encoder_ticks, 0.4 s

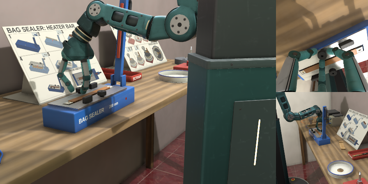R joints -56 7 97 19 -68 151, 279 348 82, 0 0 -100, -11 -99 0, 32, tips 0 -24 151, 21 12 152, -21 12 152. Torso joints 807. Base. Camera -702 353 326, 95 -19 -26, -20 -98 0
1416,2122,3149,2263,1276,3761,32,0,-24,151,21,12,152,-21,12,152,807,0,0,2048

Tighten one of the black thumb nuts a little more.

1416,2123,3160,2261,1265,3766,38,0,-27,152,24,13,152,-24,14,152,807,0,0,2048
